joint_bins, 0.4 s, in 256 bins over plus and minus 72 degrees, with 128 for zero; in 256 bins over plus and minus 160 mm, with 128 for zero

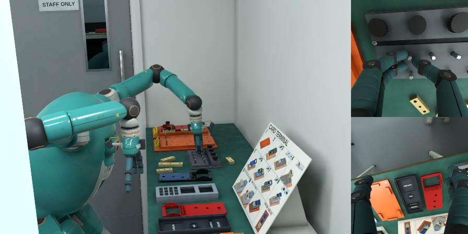R joints 121 120 -79 134 114 -93 -49, 326 -368 171, 0 1 -100, 0 100 1, 126, tips 0 -75 146, 12 74 147, -12 74 147. L joints 126 84 -108 112 -86 68 -33, 494 303 39, 7 6 -100, 9 -99 -6, 6, tips 0 12 146, 12 -11 146, -12 -11 147. Torso joints 384. Base. Camera 640 -1674 720, -12 96 -25, 99 12 -4

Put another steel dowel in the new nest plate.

128 128 128 128 128 128 128 255 128 128 128 128 128 128 128 128 128 128 128 128 128 128 128 128 1 128 126 127 128 129 127 128 130 127 128 128 128 128
